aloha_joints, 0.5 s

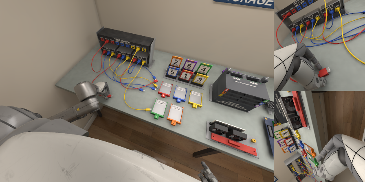R joints -62 17 4 143 95 -39 74, 229 -224 90, 62 71 32, 49 -4 -87, 9, tips 16 33 135, 16 68 135, 7 47 80, -11 44 71. L joints -15 47 -22 134 5 -72 67, 421 357 12, 5 -13 -99, -93 -36 0, 14, tips 15 -29 134, 16 -71 136, 7 -47 80, -11 -43 71. Torso joints 792. Base. Head 22 55. Camera 117 28 636, 53 22 -82, 38 -93 0
[-0.264, 0.824, -0.379, 2.347, 0.094, -1.258, 1.163, 0.13, 0.015, -0.029, 0.134, 0.016, -0.071, 0.136, 0.007, -0.047, 0.080, -0.011, -0.043, 0.071, -1.081, 0.305, 0.065, 2.496, 1.664, -0.683, 1.297, 0.08, 0.016, 0.033, 0.135, 0.016, 0.068, 0.135, 0.007, 0.047, 0.080, -0.011, 0.044, 0.071, 0.792, 0.000, 0.000, 0.000, 0.385, 0.959]

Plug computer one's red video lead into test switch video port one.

[-0.266, 0.821, -0.380, 2.344, 0.092, -1.254, 1.162, 0.05, 0.016, -0.034, 0.134, 0.017, -0.065, 0.136, 0.007, -0.047, 0.080, -0.011, -0.043, 0.071, -1.080, 0.305, 0.064, 2.496, 1.662, -0.683, 1.298, 0.08, 0.015, 0.032, 0.134, 0.016, 0.068, 0.135, 0.007, 0.047, 0.080, -0.011, 0.044, 0.071, 0.792, 0.000, 0.000, 0.000, 0.384, 0.959]
